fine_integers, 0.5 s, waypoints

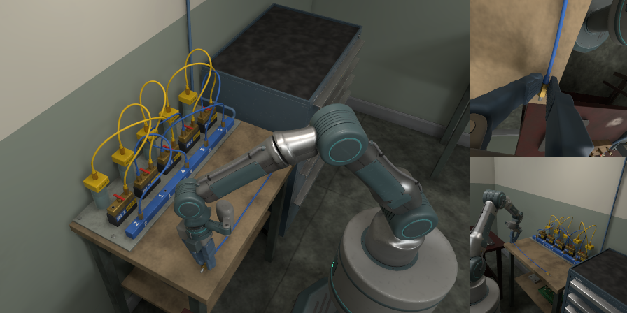R 479 340 42, -21 2 -98, -98 4 21, 12. Base. Camera 175 866 1051, 30 -65 -70, -90 -44 3
47923,33985,4237,20662,-21626,-2446,1194,0,0,0

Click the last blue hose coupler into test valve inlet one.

46921,34426,1163,20661,-21626,-2442,0,0,7,0
